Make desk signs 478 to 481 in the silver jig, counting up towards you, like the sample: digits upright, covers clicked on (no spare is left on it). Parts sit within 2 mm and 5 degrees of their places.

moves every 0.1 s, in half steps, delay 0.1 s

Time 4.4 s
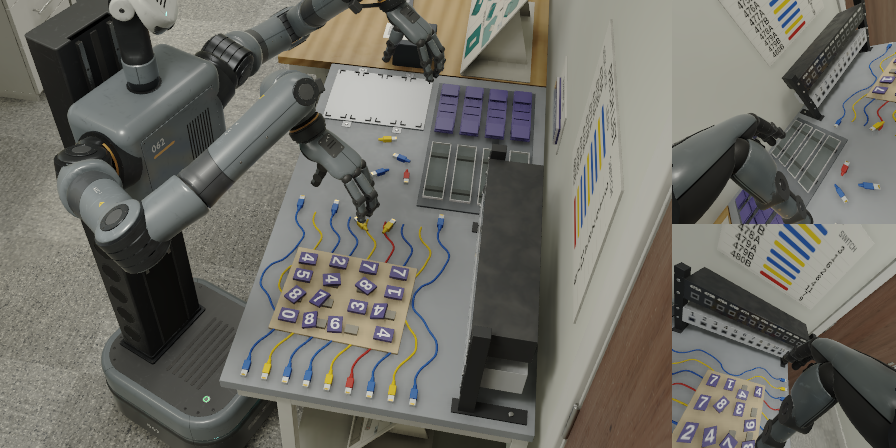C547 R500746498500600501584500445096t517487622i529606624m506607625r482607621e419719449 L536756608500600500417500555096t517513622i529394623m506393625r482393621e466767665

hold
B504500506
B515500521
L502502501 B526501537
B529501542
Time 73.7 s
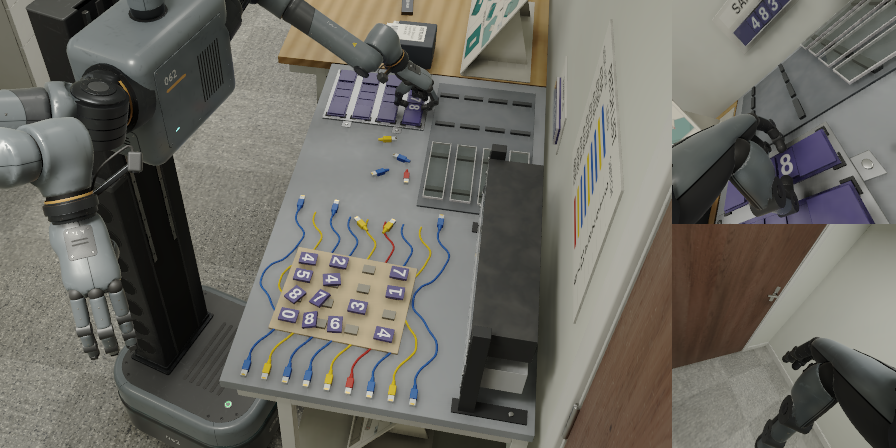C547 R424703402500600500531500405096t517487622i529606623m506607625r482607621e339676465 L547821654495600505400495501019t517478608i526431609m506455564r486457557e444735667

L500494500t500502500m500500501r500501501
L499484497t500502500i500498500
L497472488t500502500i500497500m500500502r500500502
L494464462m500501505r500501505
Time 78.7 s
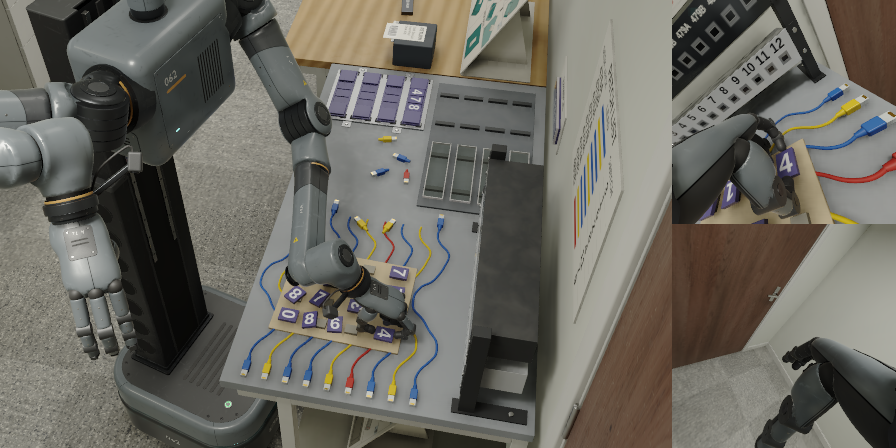C547 R424703402500600500531500405096t517487622i529606623m506607625r482607621e339676465 L519820474500600499400500509019t517479608i526429609m506456575r487460567e480759566

Lt501499499i500502499
Lt501498499i500504498m500500498r500500498
L501496503t501498499m500500497r500500497e510494502
L501482503t500496499m500500497r500500497e516494508
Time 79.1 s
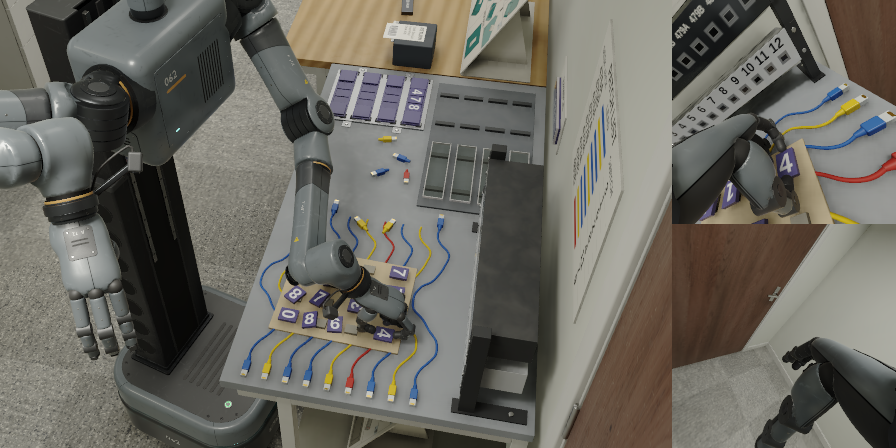C547 R424703402500600500531500405096t517487622i529606623m506607625r482607621e339676465 L519820474500600500400500509019t517479608i526430609m506456573r487460565e482758566

L503468508i500504499m500500497r500500497e515498516
L503458530t500495499m500500497r500500497
L505456560t501494498i500505498m500500497r500500497
L507464589
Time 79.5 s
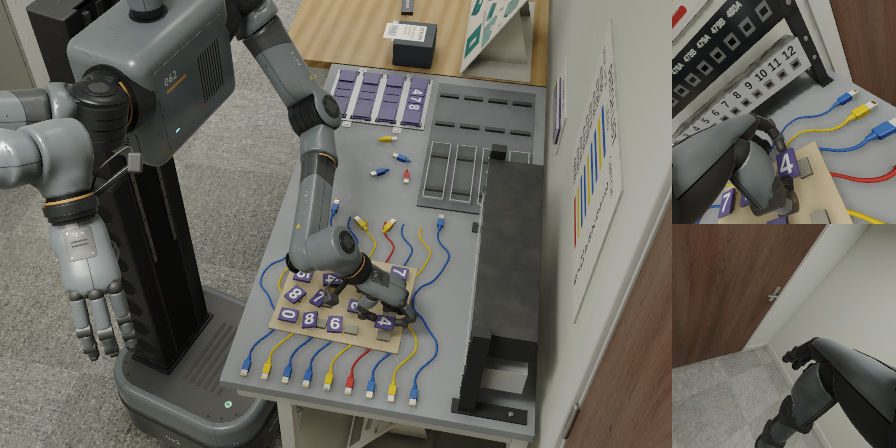C547 R424703402500600500531500405096t517487622i529606623m506607625r482607621e339676465 L520812481500600500400500509018t517478608i526430609m506456569r487460561e486760574

L508474610t501493498i499507498m500500497r500499497
L509486621500498500500
L510494624m500500497r500499498
L509498626502498501500
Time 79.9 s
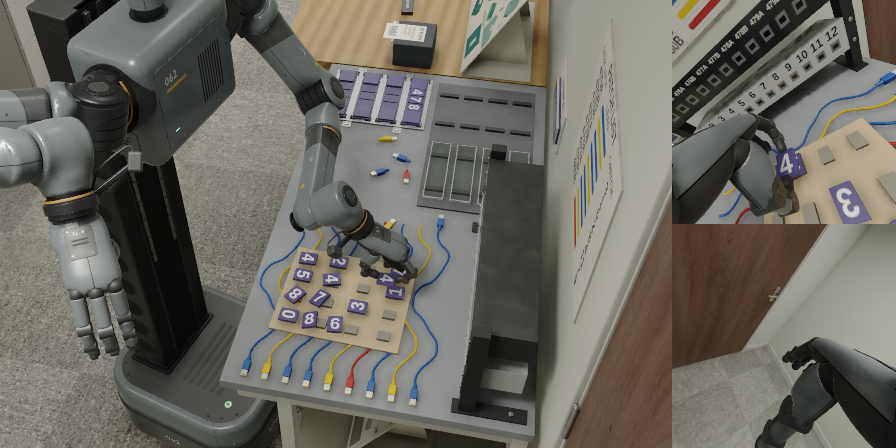C547 R424703402500600500531500405096t517487622i529606623m506607625r482607621e339676465 L521808503500600499400500508018t517478608i526430609m506456566r487459558e487764592

L511500627m500499498r500499498
L509502626502498501500
L509502628e480474619
L510500624e477460615
